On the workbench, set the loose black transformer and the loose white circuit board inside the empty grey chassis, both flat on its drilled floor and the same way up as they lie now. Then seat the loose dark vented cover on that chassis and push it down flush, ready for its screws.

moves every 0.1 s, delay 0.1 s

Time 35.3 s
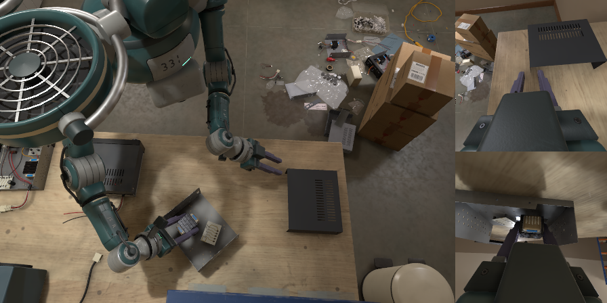C566 R471729295553570547434500575044e414669313 L538720335574567497496500400028e491680392

hold
hold
hold
hold
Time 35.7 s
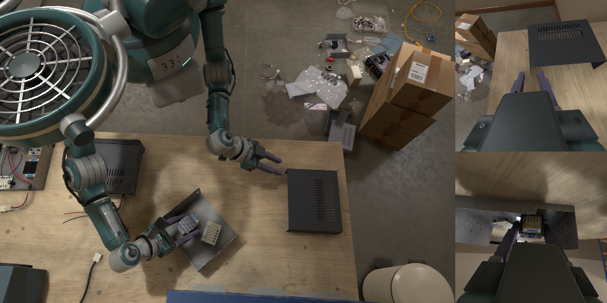C566 R471730294554570547435500576056e415669313 L538720335574567497496500400028e491680392

hold
hold
R500487500 L500512500500500503500
R499474500 L501520500500500506500
R495464499 L501511500501500510500
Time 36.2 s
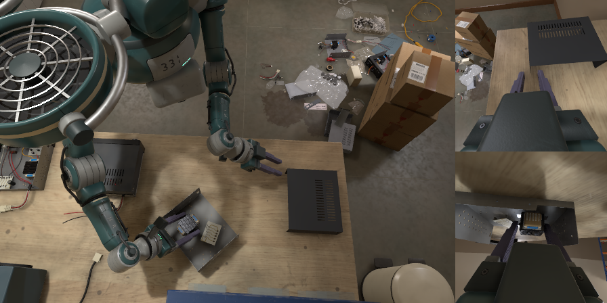C566 R471726294554571546435500576056e412669313 L538724335572570497496500400028e491680392

R488462500 L500493499501501512500
R473469499 L500483499500501510500
R459480499 L500482500500500506500
R449489498 L500488501
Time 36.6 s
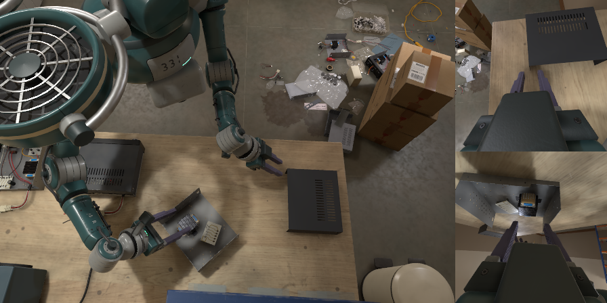C566 R464714294554571546435500576056e403668313 L538720335562578496495500400028e492679392

R447492497e467493506
R446493497
R447494498
R447494498500499501500
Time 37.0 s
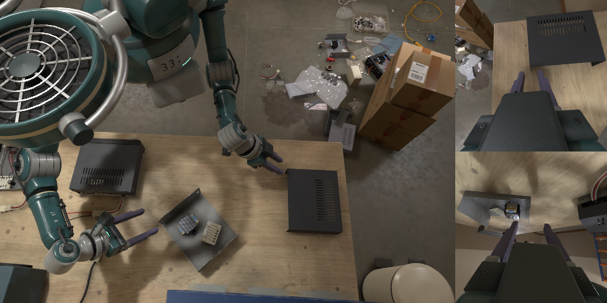C566 R442711293554570546435501576056e389665315 L538718335561579497495500400028e493679391

R446494497
R448494497e478479502
R453495498
R463496498
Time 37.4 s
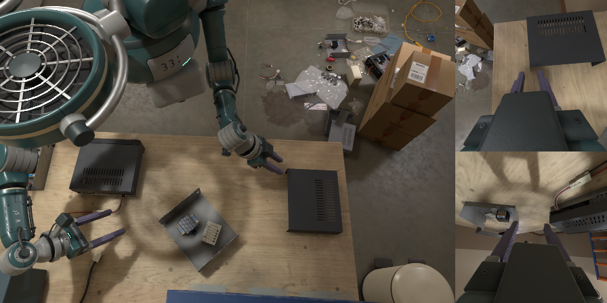C566 R421708291554571546435500576056e378658317 L538718335562579497495500400028e493679391

R475497499
R487498500
R495500500
hold
